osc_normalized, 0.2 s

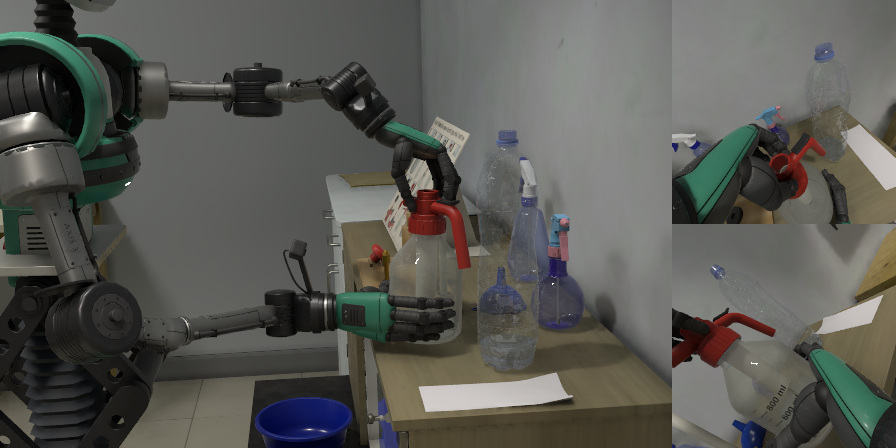R 554 -70 932, 87 50 0, 50 -87 1, 96, tips 15 -33 109, 21 127 110, 4 127 111, -13 128 108, -29 121 89. L 567 -78 1080, 4 -31 -95, -100 -2 -3, 32, tips 15 -24 124, 22 -70 126, 4 -72 125, -13 -63 120, -28 -67 109. Base. Camera 363 -1371 1331, 5 98 -21, 100 -6 -5

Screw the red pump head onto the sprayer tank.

[0.000, 0.000, 0.000, 0.000, 0.000, 0.000, -1.00, 0.000, 0.000, 0.000, 0.000, 0.000, 0.000, 0.000, 0.000, 0.000, 0.000, 0.000, 0.000, 0.000, 0.000, 0.000, -0.006, 0.010, 0.002, -0.033, 0.038, 0.174, 0.64, 0.000, 0.000, 0.000, 0.000, 0.000, 0.000, 0.000, 0.000, 0.000, 0.000, 0.000, 0.000, 0.000, 0.000, 0.000, 0.000, 0.000, 0.000]
